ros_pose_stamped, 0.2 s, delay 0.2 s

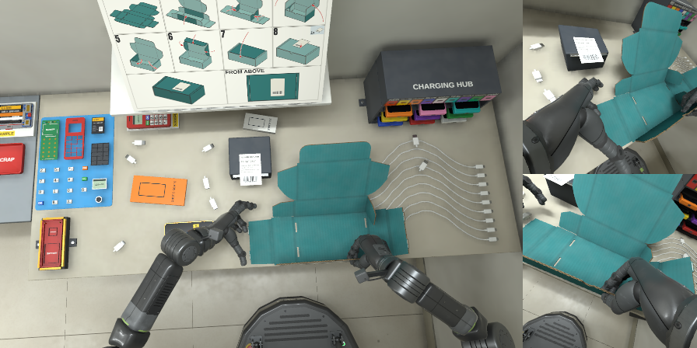R 423 -127 866, -20 30 -93, 98 0 -21, 0, tips 16 33 123, 23 45 124, 6 46 122, -10 43 56, -22 42 51. L 496 146 889, -36 -71 -60, -92 18 34, 96, tips 15 37 106, 21 -130 107, 4 -130 108, -14 -67 116, -31 -67 110. Base. Camera 421 124 1984, 22 -1 -98, -6 -100 0
right_pose: {position: {x: 0.4234, y: -0.1270, z: 0.8661}, orientation: {x: -0.707, y: -0.683, z: -0.035, w: 0.182}}
right_gripper: {position: 0.0000}
right_thumb: {thumb_x: 0.0156, thumb_y: 0.0328, thumb_z: 0.1229}
right_index: {index_x: 0.0225, index_y: 0.0448, index_z: 0.1237}
right_middle: {middle_x: 0.0057, middle_y: 0.0460, middle_z: 0.1218}
right_ring: {ring_x: -0.0102, ring_y: 0.0428, ring_z: 0.0560}
right_little: {little_x: -0.0219, little_y: 0.0416, little_z: 0.0509}
left_pose: {position: {x: 0.4960, y: 0.1465, z: 0.8887}, orientation: {x: 0.623, y: -0.642, z: 0.145, w: 0.422}}
left_gripper: {position: 0.0960}
left_thumb: {thumb_x: 0.0152, thumb_y: 0.0368, thumb_z: 0.1061}
left_index: {index_x: 0.0210, index_y: -0.1296, index_z: 0.1071}
left_middle: {middle_x: 0.0041, middle_y: -0.1302, middle_z: 0.1081}
left_ring: {ring_x: -0.0143, ring_y: -0.0670, ring_z: 0.1156}
left_little: {little_x: -0.0309, little_y: -0.0673, little_z: 0.1099}
base: {forward: 0.0000, left: 0.0000, turn_left: 0.000}

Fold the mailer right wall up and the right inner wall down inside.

right_pose: {position: {x: 0.4236, y: -0.1269, z: 0.8643}, orientation: {x: -0.707, y: -0.682, z: -0.034, w: 0.184}}
right_thumb: {thumb_x: 0.0193, thumb_y: 0.0589, thumb_z: 0.1119}
right_index: {index_x: 0.0173, index_y: 0.0307, index_z: 0.1160}
right_middle: {middle_x: 0.0050, middle_y: 0.0362, middle_z: 0.1152}
right_ring: {ring_x: -0.0106, ring_y: 0.0423, ring_z: 0.0558}
right_little: {little_x: -0.0212, little_y: 0.0408, little_z: 0.0517}
left_pose: {position: {x: 0.5107, y: 0.1016, z: 0.8680}, orientation: {x: 0.611, y: -0.656, z: 0.133, w: 0.423}}
left_thumb: {thumb_x: 0.0153, thumb_y: 0.0367, thumb_z: 0.1062}
left_index: {index_x: 0.0209, index_y: -0.1302, index_z: 0.1066}
left_middle: {middle_x: 0.0041, middle_y: -0.1304, middle_z: 0.1080}
left_ring: {ring_x: -0.0120, ring_y: -0.0503, ring_z: 0.1068}
left_little: {little_x: -0.0246, little_y: -0.0506, little_z: 0.1051}
base: {forward: 0.0000, left: -0.0001, turn_left: 0.000}
